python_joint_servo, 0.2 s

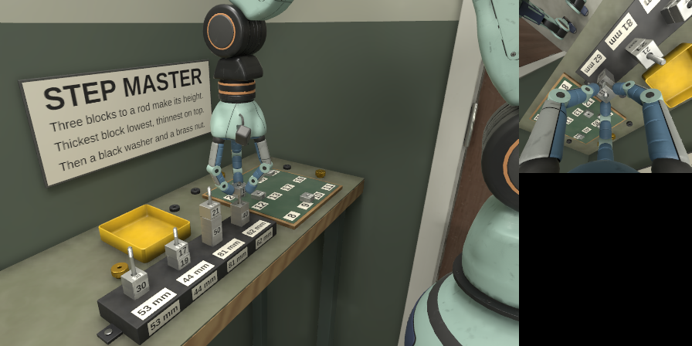R joints -5 8 121 -1 42 -8, 377 32 95, 0 0 -100, 97 23 0, 24, tips 0 -19 146, 18 10 146, -18 10 147. Torso joints 271. Base. Camera 12 482 354, 54 -75 -38, -82 -58 -1
arm.servo_j([-0.082, 0.146, 2.110, -0.013, 0.741, -0.145])
arm.gripper.move(0.024)
arm.move_thumb(0.000, -0.019, 0.146)
arm.move_index(0.018, 0.010, 0.146)
arm.move_middle(-0.018, 0.010, 0.147)
torso.move(0.271)
base.move(0.000, 0.000, 0.000)

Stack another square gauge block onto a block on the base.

arm.servo_j([-0.081, 0.179, 2.128, -0.014, 0.691, -0.145])
arm.gripper.move(0.009)
arm.move_thumb(0.000, -0.010, 0.142)
arm.move_index(0.006, 0.006, 0.141)
arm.move_middle(-0.005, 0.004, 0.141)
